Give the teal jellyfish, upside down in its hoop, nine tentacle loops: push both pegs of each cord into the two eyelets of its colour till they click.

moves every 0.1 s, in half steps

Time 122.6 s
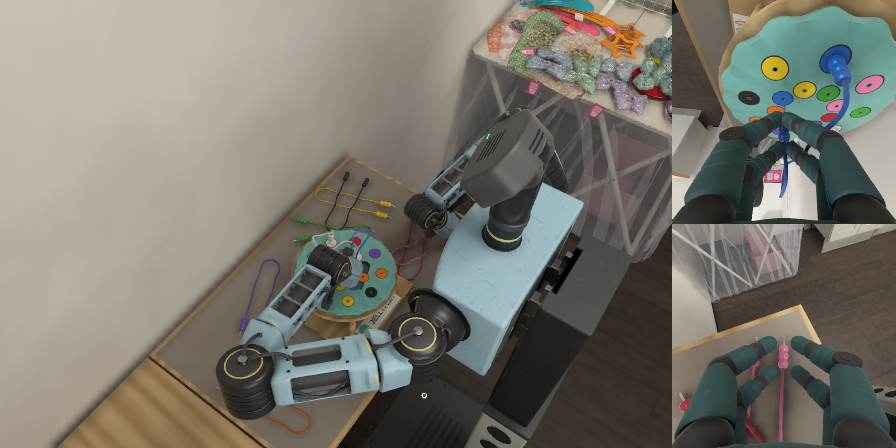C553 R583830502555575536554500416013t519485631i519515631m481515631r481485631e611759523 L511799446525584548411501545000t519503631i519493632m481496632r481508632e466736352

L502508498
hold
Lt500483491i500527484m500525485r500475486
Lt500488494i500519490m500516491r500483491
hold
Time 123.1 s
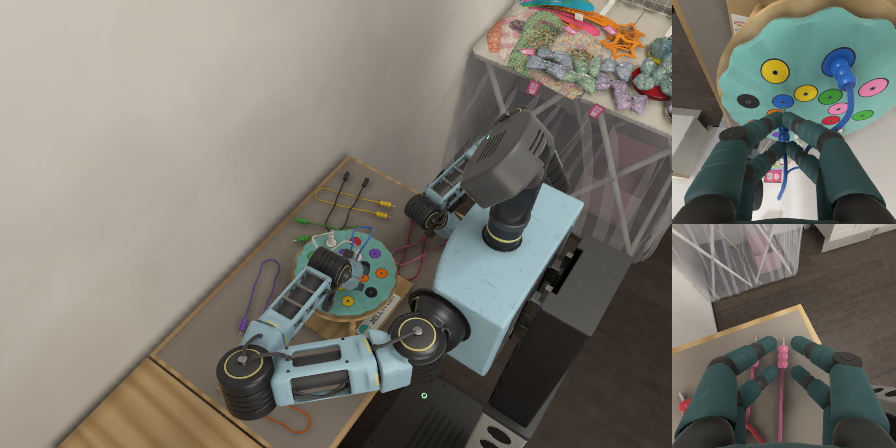C553 R583830502555576536554500416013t519485631i519515631m481515631r481485631e611759523 L511800446525584548411500545000t519503632i519493632m481496632r481508632e466736352

Lm500517491
Lr500483492
hold
hold
L502502498
L504506500
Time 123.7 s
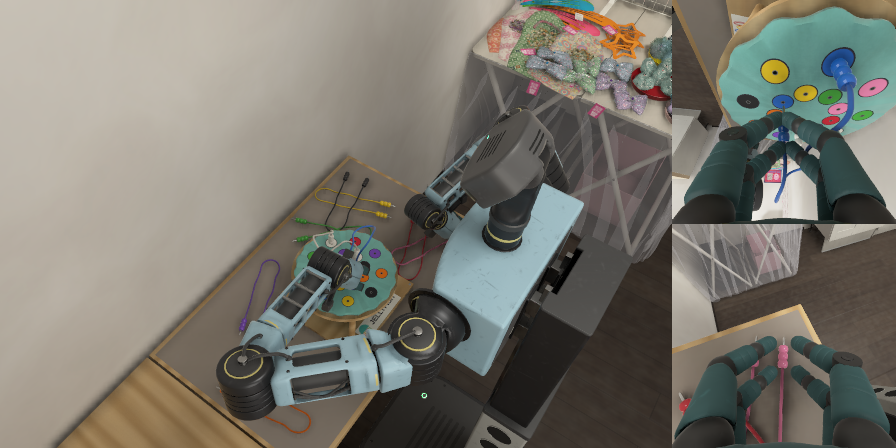C553 R583830502555576536554500416013t519485631i519515631m481515631r481485631e611759523 L511800446525584548411500545000t519503632i519493633m481496632r481509632e466736352

L506510501
L504512502
L502512500
L500510496
hold
